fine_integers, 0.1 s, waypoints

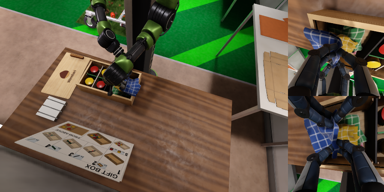R 382 70 121, 33 25 -91, 5 -97 -24, 0, tips 0 -7 146, 12 6 147, -12 5 147. L 450 75 126, -32 21 -92, 5 -97 -24, 0, tips 0 9 145, 12 -4 146, -12 -5 146. Base. Camera 775 284 813, -41 -8 -91, -34 94 7
38197,6969,12081,-28497,-183,-4935,0,0,-692,14623,1152,619,14727,-1152,519,14749,45030,7479,12590,-28722,-1340,4632,0,0,911,14489,1151,-420,14636,-1152,-489,14588,0,0,0

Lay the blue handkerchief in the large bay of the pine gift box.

38360,3753,10086,-28596,-216,-4964,0,0,1866,13089,1152,-1374,13685,-1151,-1586,13671,45295,4270,10550,-28849,-1313,4685,54,0,-1404,13184,1151,1339,13716,-1152,1143,13747,1,-42,-1
